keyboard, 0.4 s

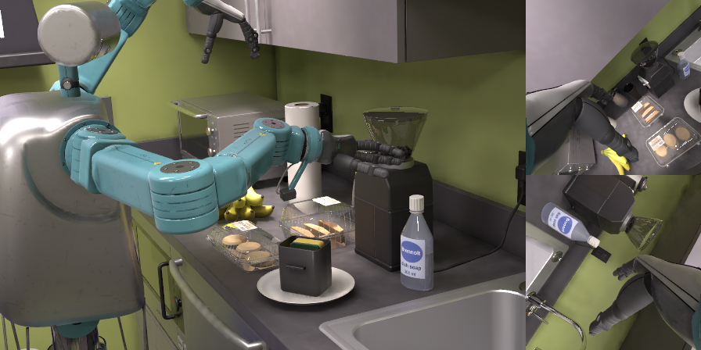R 207 341 1310, 90 24 -36, 37 0 93, 96, tips 15 -10 124, 21 103 125, 4 104 125. L -81 166 1670, 0 100 0, -92 0 -40, 96, tips 15 12 123, 21 -106 124, 4 -106 125. Camera 632, -1 26 97, 100 5 0

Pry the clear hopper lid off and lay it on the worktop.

L> d24 f10 s7 i5 e5 l2 x2 thumb 0 -4 1 index 0 3 1 middle 0 3 0
